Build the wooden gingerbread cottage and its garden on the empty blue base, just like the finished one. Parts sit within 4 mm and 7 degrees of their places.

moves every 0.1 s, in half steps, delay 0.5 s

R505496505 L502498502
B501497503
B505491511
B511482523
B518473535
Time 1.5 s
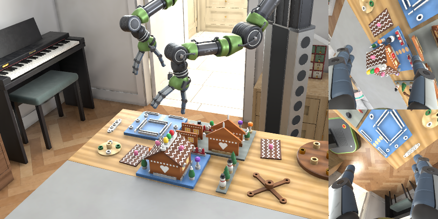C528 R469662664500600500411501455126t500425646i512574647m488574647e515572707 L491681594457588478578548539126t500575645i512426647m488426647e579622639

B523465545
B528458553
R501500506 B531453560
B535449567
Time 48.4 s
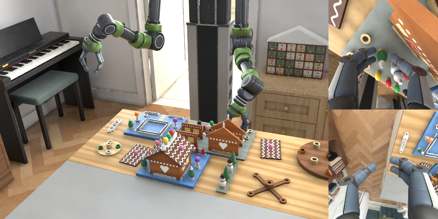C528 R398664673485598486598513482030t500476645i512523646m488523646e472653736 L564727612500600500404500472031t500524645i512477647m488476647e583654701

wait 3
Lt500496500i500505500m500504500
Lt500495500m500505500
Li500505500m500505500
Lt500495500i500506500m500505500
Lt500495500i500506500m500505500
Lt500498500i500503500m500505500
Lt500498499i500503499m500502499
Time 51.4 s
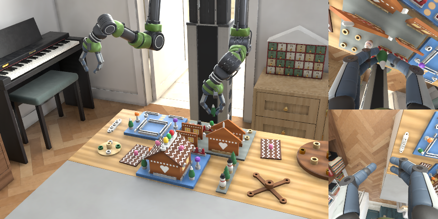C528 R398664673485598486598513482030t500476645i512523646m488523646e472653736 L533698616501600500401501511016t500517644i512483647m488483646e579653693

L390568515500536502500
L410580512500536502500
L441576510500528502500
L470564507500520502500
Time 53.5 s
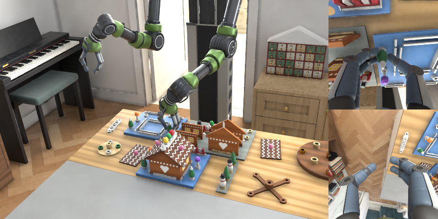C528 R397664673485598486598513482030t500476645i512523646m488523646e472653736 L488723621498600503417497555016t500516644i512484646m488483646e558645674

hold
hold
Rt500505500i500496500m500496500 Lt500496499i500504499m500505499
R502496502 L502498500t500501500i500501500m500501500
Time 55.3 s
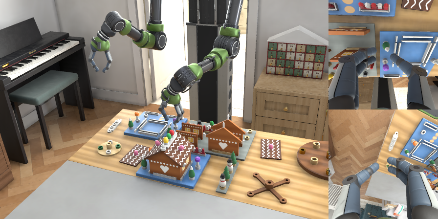C528 R415662664491598483599511507019t500482645i512517647m488517647e477653739 L495706619496600500409496542030t500524645i512477646m488476647e567650682

R620536444501468496500 L618440474496464501500
R620538444501468496500 L620440475496464501500
R620540444501468496500 L620444475496464501500
R620542444501468496500 L622446475496466501500
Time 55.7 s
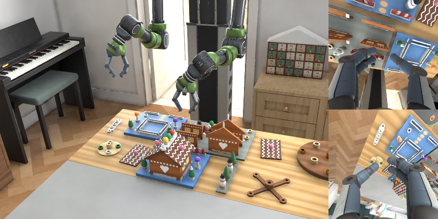C528 R436667654496598482596509527019t500482645i512517647m488518647e480654742 L513692615493600497402494519030t500524645i512477646m488476647e576653689

R619544446501468496500 L622448475496466501500
R617546446501468496500 L622450475496466499500
R615548445501468496500 L622452475496464499500
R613552447501468496500 L623452473494464499500
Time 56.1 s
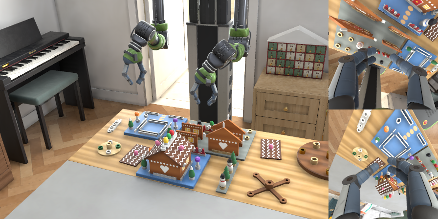C528 R457673644501598482589507545019t500482645i512517647m488518647e482654740 L534682610492599493400492498030t500524645i512477646m488476647e580653694

R613554447501466496500 L625454474494464499500
R613558449501466496500 L625456474494464499500
R611564449501464496500 L627460474494462499500
R604570452501464496500 L627462474494462499500
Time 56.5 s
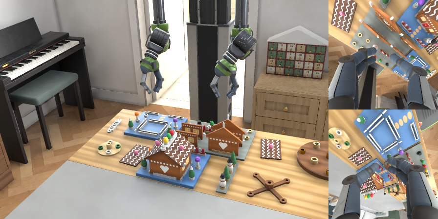C528 R480682633506599484578505563019t500482645i512517647m488518647e484653736 L557672605493599489403491476030t500524645i512477646m488476647e583654695

R593576458503462496500 L627466474494460499500
R578580463503462496500 L622472475494458497500
R551572477501468496500 L609486479494458497500
R526558488501478496500 L593496482494460497500
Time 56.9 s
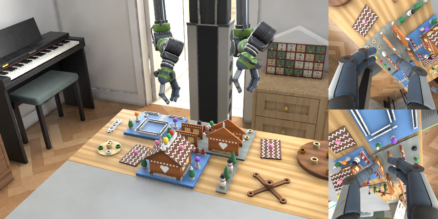C528 R497691625510599487565503576019t500482645i512517647m488518647e487652728 L576666601495599485410489458030t500524645i512477646m488476647e586653692

R509534497498488498500 L561510491496468497500
L533516496496478497500
L512516500498488498500
R497500504
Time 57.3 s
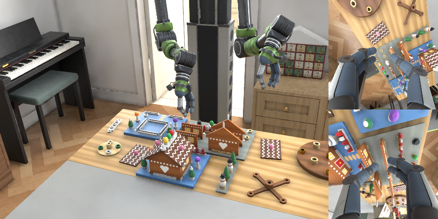C528 R513704617514599492547501588019t500482645i512517647m488518647e491649721 L597661596499598481422488438030t500524645i512477646m488476647e589652687

R500500502500500500500
R500500502
L497498504
hold
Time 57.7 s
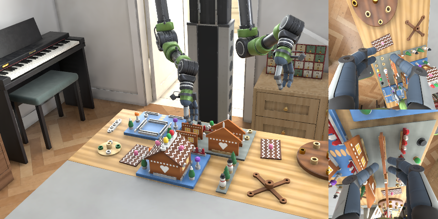C528 R515710616516598493541500591019t500482645i512517647m488518647e491649720 L608663593504598480434487426030t500524645i512477646m488476647e590652688

hold
hold
R497498504 L497496504
R495498503 L497496504
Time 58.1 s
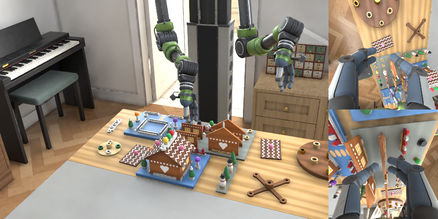C528 R515710616516598493541500591019t500482645i512517647m488518647e491649720 L608664593505598480435488425030t500524645i512477646m488476647e590653689

hold
hold
L497498504
hold
hold
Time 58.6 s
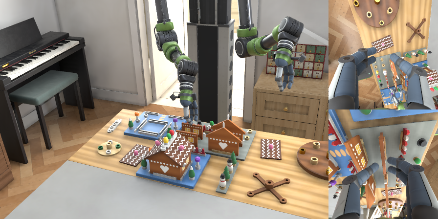C528 R515710616516598493541500591019t500482645i512517647m488518647e491649720 L608663593505598480435488425030t500524645i512477646m488476647e590653689

R499514504
R499528504
R499540504
R499538504
R500526502
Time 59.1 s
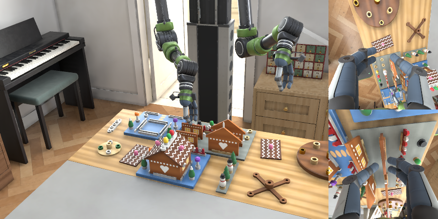C528 R514710617516598493541500591019t500482645i512517647m488518647e491649720 L608663594505598480435488425030t500524645i512477646m488476647e590653689

hold
R500502502
hold
hold
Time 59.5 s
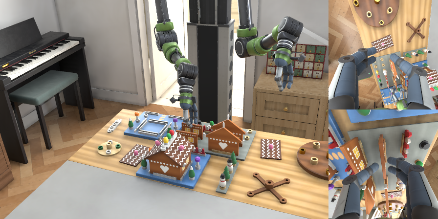C528 R515717617516598493541500591019t500482645i512517647m488518647e491649720 L608663594505598480435488425030t500524645i512477646m488476647e590653689

Rt500504500i500495500m500495500
hold
Rt500504500i500495500m500495500
Rt500504500i500495500m500495500
Rt500504500i500495500m500495500
Rt500504500i500495500m500495500
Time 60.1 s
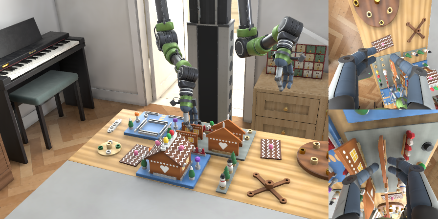C528 R515718617516598493541500591019t500482645i512517647m488517647e491649720 L608663594505598480435488425030t500524645i512477646m488476647e590653689

Rt500499500i500497500m500497500
Rt500505498i500496498m500496498
Rt500511495i500492496m500492496
Rt500516493i500490495m500490495
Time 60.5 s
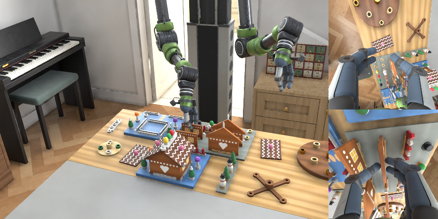C528 R515718617516598493541500591008t500487645i512511647m488511647e491649720 L608663594505598480435488425030t500524645i512477646m488476647e590653689

R498490502500502500500t500514493i500490495
R498472502500504500500i500489495m500489495
R495450503500510500500
R493428507500522498500t500513494
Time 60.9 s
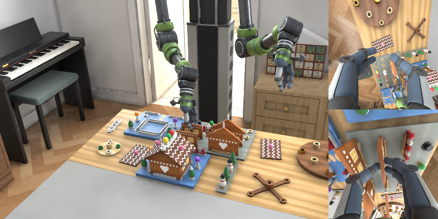C528 R515718617516598493541500591005t500487645i512509647m488509647e491649720 L608663594505598480435488425030t500524645i512477646m488476647e590653689

R484416511500534498500
R473410517502542498500
R459412523502546500500
R448418527502548500500
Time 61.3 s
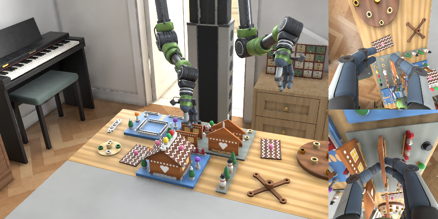C528 R514714617515599493543500590003t500489644i512509646m488509646e491649720 L608663593505598480435488425030t500524645i512477646m488476647e590653689

R437426533502548500500
R426436538502548498500
R418448540502546498500
R413458543502546498500
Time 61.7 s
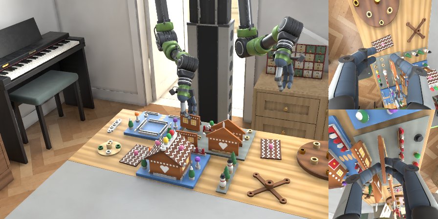C528 R510700619515598490561499579003t500489644i512509646m488509646e490650722 L608663594505598480435488425030t500524645i512477646m488476647e590653689

R411468545502546500500
R408478547500548500500
R408490549500548500500
R406500546500548500500
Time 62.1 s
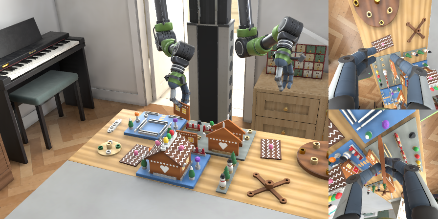C528 R501689623512598487579498561003t500489644i512509646m488509646e488651725 L608663594505598480435488425030t500524645i512477646m488476647e590653689

R408510547502548500500
R411520545502548498500
R415532544500546498500
R420546540500546500500
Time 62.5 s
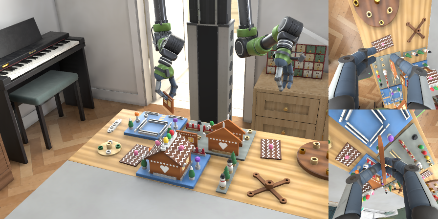C528 R485684631509598484593497537003t500489644i512509646m488509646e485652729 L608663594505598480435488425030t500524645i512477646m488476647e590653689

R429558536500546500500
R439568532500548500500
R453576526500546500500
R464580520500544500500
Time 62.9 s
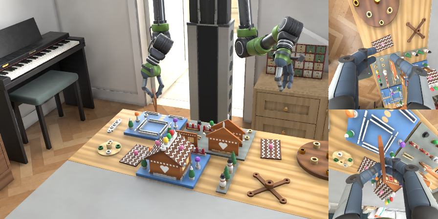C528 R470686638506598483599496510003t500489644i512509646m488509646e483653734 L608663594505598480435488425030t500524645i512477646m488476647e590653689

R477576514500536500500
R486566508500528500500
R495546505500518500500
R497524504
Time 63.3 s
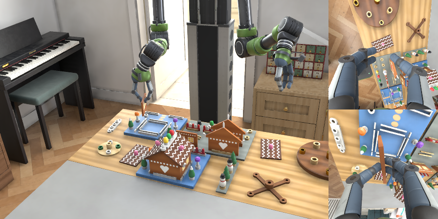C528 R457698644501598482598495479003t500489644i512509646m488509646e481653736 L607663594505598480435488425030t500524645i512477646m488476647e590653689

hold
R500502502
hold
hold
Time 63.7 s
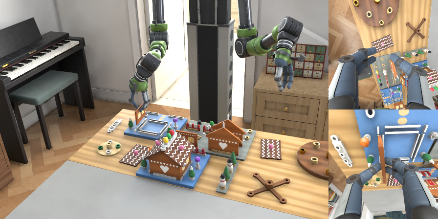C528 R454709646498598482593495463003t500489644i512509646m488509646e481653735 L607663594505598480435488425030t500524645i512477646m488476647e590653689

hold
hold
R503502505498500498500
R505508505497500495500
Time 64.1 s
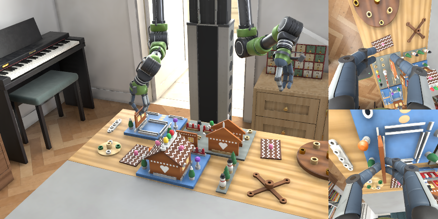C528 R454711646497598482592495460003t500489644i512509646m488509646e481653734 L607663594505598480435488425030t500524645i512477646m488476647e590653689

R503514505497500495500
R501518504
R500520502498500498500
R500520502
R500514502
hold
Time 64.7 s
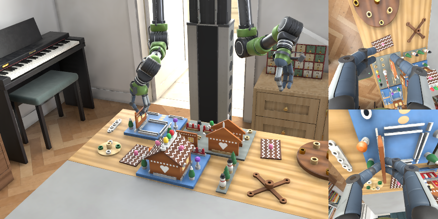C528 R455713646499598481592493460003t500489644i512509646m488509646e481653735 L607663594505598480435488425030t500524645i512477646m488476647e590653689

hold
hold
Rt500506498i500494498m500494498
R500498502t500501500i500499500m500499500
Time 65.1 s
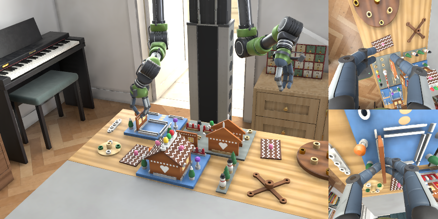C528 R455716646500598481592492460003t500489644i512509646m488509646e481653735 L607663594505598480435488425030t500524645i512477646m488476647e590653689

R500496502t500499500i500501500m500501500
R500494502t500497500i500503500m500503500
R500480502t500496499i500504499m500504499
R500462502500496500500t500495500i500506500m500507500
R502438498498484502500
R507420495498472502500i500504500m500504500
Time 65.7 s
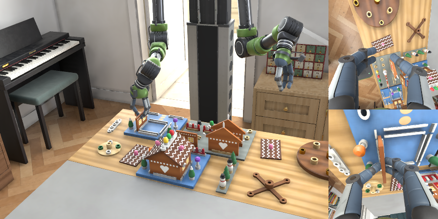C528 R455716646500598481592492460005t500488645i512510647m488510647e481653735 L607663594505598480435488425030t500524645i512477646m488476647e590653689

R519410487495462503500t500499501i500502500
R528408479495456503500t500499501
R540416469495454503500
R550424460495452503500
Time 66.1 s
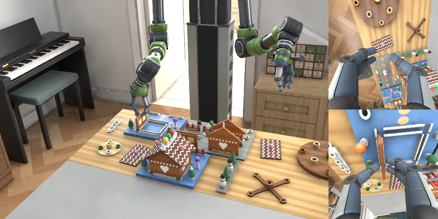C528 R455711646500598481593492463016t500483645i512515647m488516647e481653736 L607663593505598480435488425030t500524645i512477646m488476647e590653689

R557434451495452503500
R565442445493452503500
R572454440494452501500
R574464438494454501500
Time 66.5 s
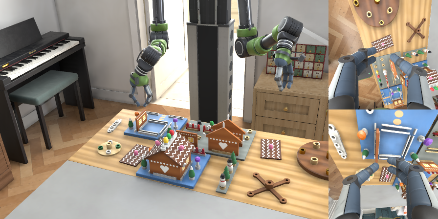C528 R459696642503598479599494486019t500482646i512517647m488518646e482653737 L607663594505598480435488425030t500524645i512477646m488476647e590653689

R576476436494454501500
R579484435494454499500
R579496435494452499500
R579504433494452499500
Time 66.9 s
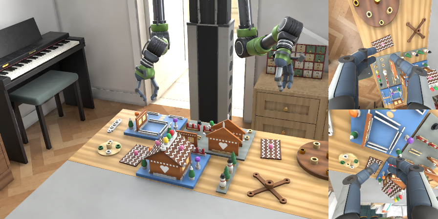C528 R470686633508597477599495515019t500481646i512517647m488518646e483652732 L607663593505598480435488425030t500524645i512477646m488476647e590653689

R576518436492452499500
R574528438492454497500
R569540443492454497500
R562550446492454497500
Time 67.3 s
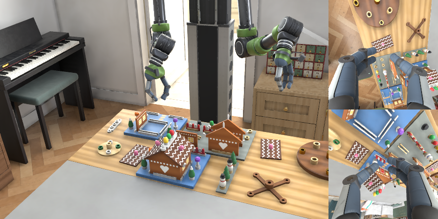C528 R483683621514597478591496541019t500481646i512517647m488518646e485651724 L608663594505598480435488425030t500524645i512477646m488476647e590653689

R555562453492452497500
R546572459494452497500
R534580471494456497500
R522582482494460497500
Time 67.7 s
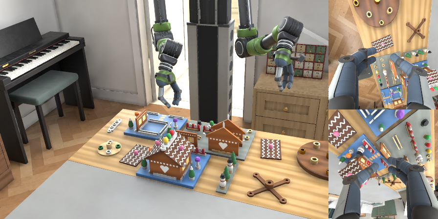C528 R497687610521596479576498565019t500481646i512517647m488518646e487648718 L608663593505598480435488425030t500524645i512477646m488476647e590653689

R512574492494468497500
R505560497496478497500
R500536500496488497500
hold
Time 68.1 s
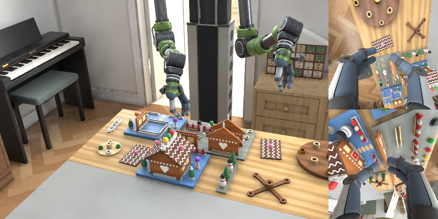C528 R505699602527595484555499583019t500481646i512517647m488518646e488646712 L608663593505598480435488425030t500524645i512477646m488476647e590653689

hold
hold
hold
R499514504
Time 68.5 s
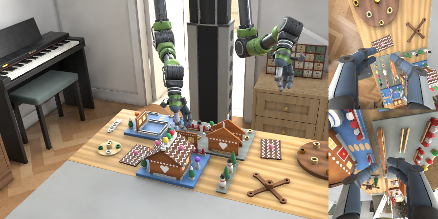C528 R507710601531594486542500591019t500481646i512517647m488518646e487645710 L607663594505598480435488425030t500524645i512477646m488476647e590653689

R497530504
R498540502
R498538502
R500526502500500500500
hold
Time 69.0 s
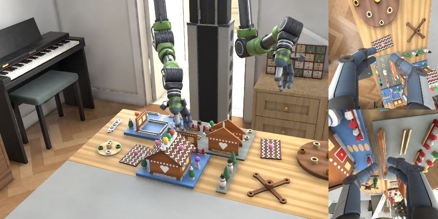C528 R507711601531594486541500591019t500481646i512517647m488518646e487645710 L608663594505598480435488425030t500524645i512477646m488476647e590653689

hold
R499500504
hold
hold
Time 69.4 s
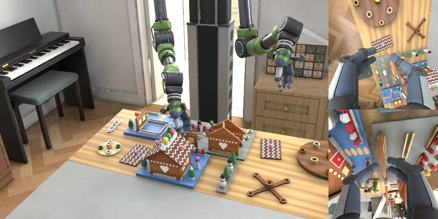C528 R507717601531594486541500591019t500481646i512517647m488518646e487645709 L608663593505598480435488425030t500524645i512477646m488476647e590653689

Rt500505500i500495500m500495500
hold
Rt500505500i500495500
Rt500505500i500495500m500495500
Rt500505500i500495500m500495500
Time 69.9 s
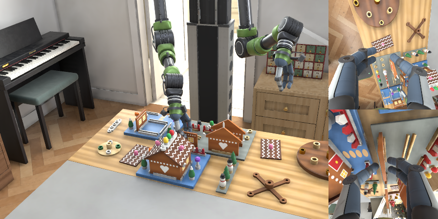C528 R507718601531594486541500591019t500481646i512517647m488518646e487645709 L608663594505598480435488425030t500524645i512477646m488476647e590653689

Rt500505500i500495500m500495500
Rt500502499i500499499m500499499
Rt500507497i500495498m500496498
Rt500513494i500491496m500491496
